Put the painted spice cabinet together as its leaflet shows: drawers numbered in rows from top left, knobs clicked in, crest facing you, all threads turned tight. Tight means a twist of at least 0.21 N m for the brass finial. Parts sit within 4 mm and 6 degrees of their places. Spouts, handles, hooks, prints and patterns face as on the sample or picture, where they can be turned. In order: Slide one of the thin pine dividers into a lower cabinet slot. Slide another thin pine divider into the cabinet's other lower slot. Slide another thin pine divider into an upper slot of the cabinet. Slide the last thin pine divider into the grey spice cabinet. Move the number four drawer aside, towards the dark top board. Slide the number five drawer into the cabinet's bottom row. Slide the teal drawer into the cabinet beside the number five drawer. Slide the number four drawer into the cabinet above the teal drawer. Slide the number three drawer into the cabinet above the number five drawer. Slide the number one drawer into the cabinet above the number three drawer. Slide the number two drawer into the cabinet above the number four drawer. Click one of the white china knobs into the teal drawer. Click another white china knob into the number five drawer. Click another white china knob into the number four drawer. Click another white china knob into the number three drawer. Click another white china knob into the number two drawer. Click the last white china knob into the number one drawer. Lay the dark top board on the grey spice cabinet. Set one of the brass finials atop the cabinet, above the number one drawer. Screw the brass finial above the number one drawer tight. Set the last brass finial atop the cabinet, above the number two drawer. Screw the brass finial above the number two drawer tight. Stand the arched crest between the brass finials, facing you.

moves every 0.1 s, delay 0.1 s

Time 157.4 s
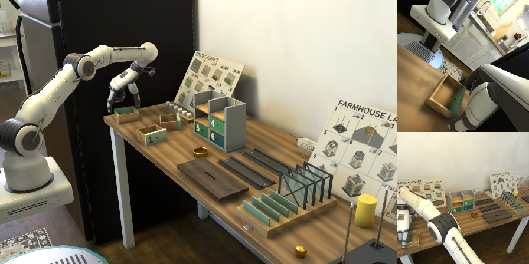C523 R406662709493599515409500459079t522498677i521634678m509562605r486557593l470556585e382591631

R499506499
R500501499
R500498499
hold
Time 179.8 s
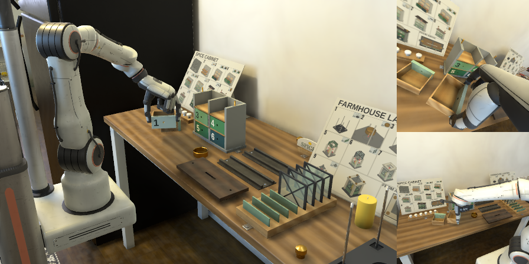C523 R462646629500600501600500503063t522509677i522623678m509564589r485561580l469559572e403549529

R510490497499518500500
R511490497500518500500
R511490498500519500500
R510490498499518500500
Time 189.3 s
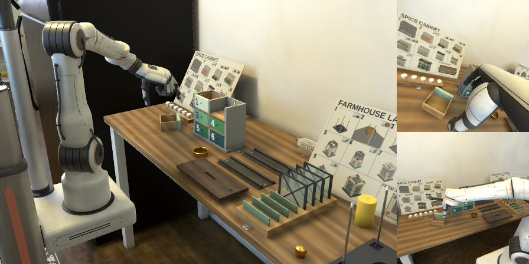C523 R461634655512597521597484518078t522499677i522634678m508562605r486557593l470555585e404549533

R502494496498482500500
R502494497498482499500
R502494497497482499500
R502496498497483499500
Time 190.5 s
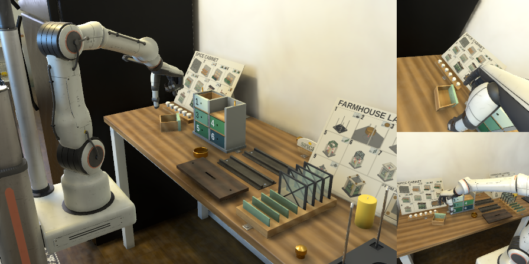C523 R464634658501599511550490586078t522499677i522634678m508562605r486557593l470555585e403549531

R508515515497482499500
R509517516498483500500
R509518517498482500500
R509519517497482500500
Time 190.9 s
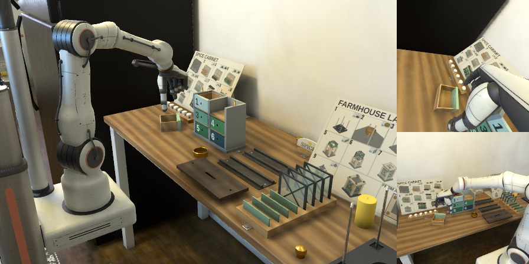C523 R468640664500600506525494597078t522499677i522634678m508562605r486557593l470555585e410549543

R509518517497482500500
R509519517497482500500
R509517515498483500500
R505510509499489500500
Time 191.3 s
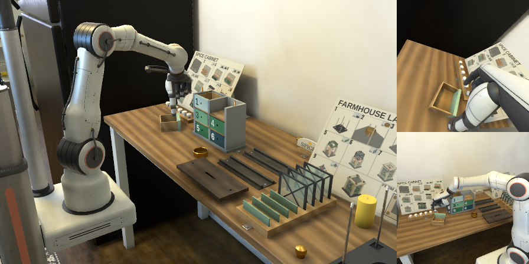C523 R472647671500600502501498600078t522499677i522634678m508562605r486557593l470555585e421554557

R501503502
hold
hold
R502507500
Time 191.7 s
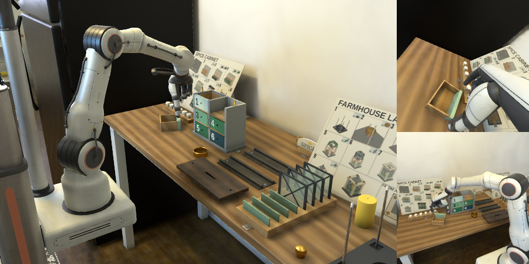C523 R473651674500600500487500599078t522499677i522634678m508562605r486557593l470555585e425556562

R504515500
R503517499500499500500
R502513499
R501511498
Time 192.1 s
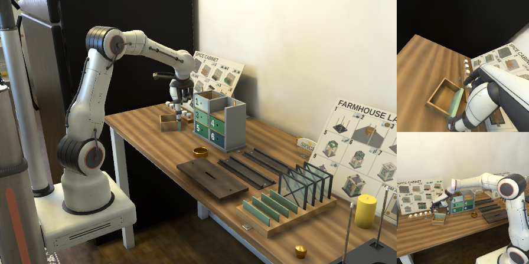C523 R474657675500600500487500599078t522499677i522634678m508562605r486557593l470555585e426557564

R500510498
R499510499
R499509499
R500505499
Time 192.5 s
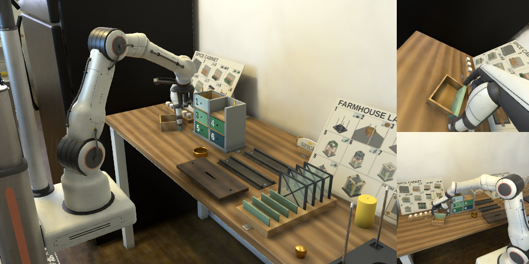C523 R475662675500600500487500599078t522499677i522634678m508562605r486557593l470555585e427558565

R500501498
hold
hold
Rt500502500i500497500
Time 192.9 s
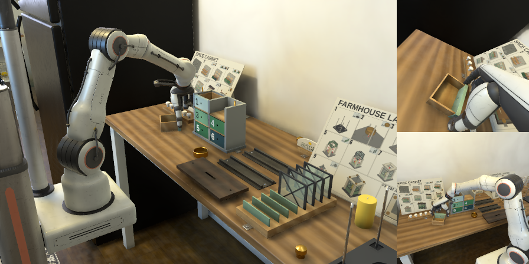C523 R475664675500600500487500599078t522499677i522634678m508562605r486557593l470555585e428558566

Rt500508500i500491500
Rt500512500i500488500
Rt500502500i500499500
Rt500507500i500492500m500500499r500500499l500500498
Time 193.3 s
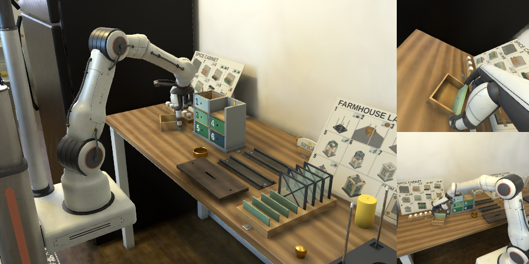C523 R475664675500600500487500599067t522506677i522627678m508562605r486557593l470555585e428558566

Rt500519500i501480500m500500496r500500496l500500496
Rt501533498i502467498m500500495l501500496
Rt501533497i502468497m500500495r500500496l501501496
Rt502535497i502466497m501500496r500500496l501501496
Rm501500496r500501496
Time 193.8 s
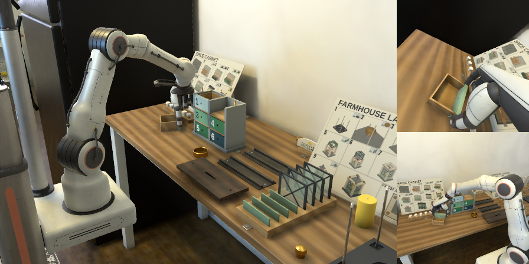C523 R475664675500600500487500599063t521509677i521623678m509562599r486557588l470556580e428558566

Rm500500496r500501496l500501497
Ri503467497m500500496r500501496l500501497
Rm500500496r500501496l500501497
R500497499m500500496r499501497l500501497
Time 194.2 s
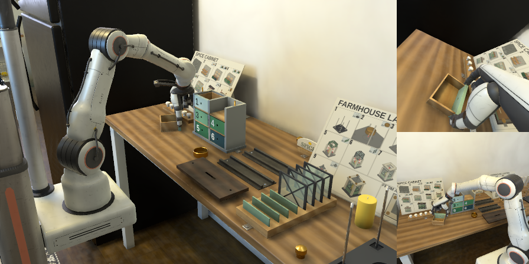C523 R475664675500600500487500599063t521508677i521623678m509562595r486558584l470557576e428558566

R500487499
R499476497500501500500t502534497m500501497r499502498l500501498
R494471486500506500500
R489473474500512500500
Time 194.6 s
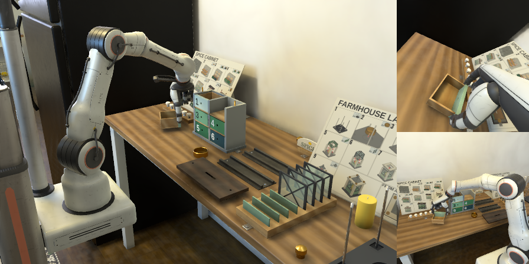C523 R474657674500600500488500599063t521509677i522623678m509563590r486559580l469559573e426557564

R486477466500516500500
R486481462500517500500
R487483462500518500500
R489484464499518500500
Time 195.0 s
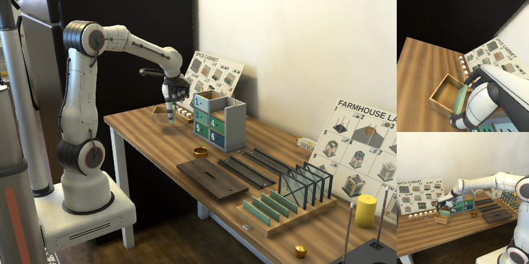C523 R469648659500600501513499599063t521509677i522623678m509563589r485560580l469559572e414551548

R491485468499518500500
R494486471499517500500
R497486473499517500500
R500486475498518500500
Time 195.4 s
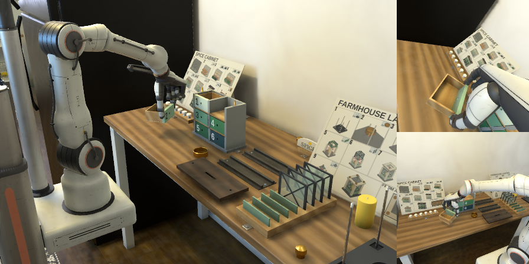C523 R465643647500600501536499593063t521509677i522623678m509563589r485560580l469559572e403549532

R501486476498518501500
R503487477499518500500
R504488478499518500500
R505487479499518500500
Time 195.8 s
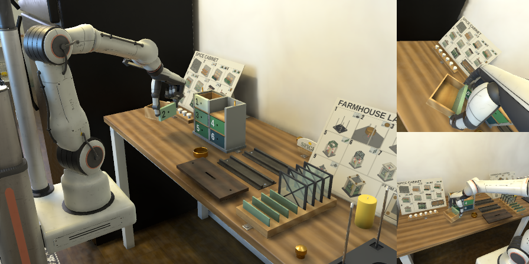C523 R466637636500600501563499578063t521509677i522623678m509563589r485560580l469559572e396550521

R505487480498518500500
R506488480498518500500
R506487481499518500500
R506487480499518500500
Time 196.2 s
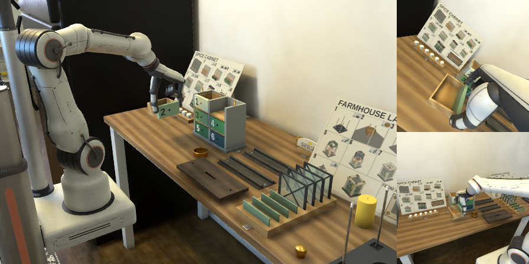C523 R468631627499600501582500557063t521509677i522623678m509563589r485560580l469559572e393551515

R506487480499518500500
R506488480498518500500
R506488480498518500500
R506488481498518500500
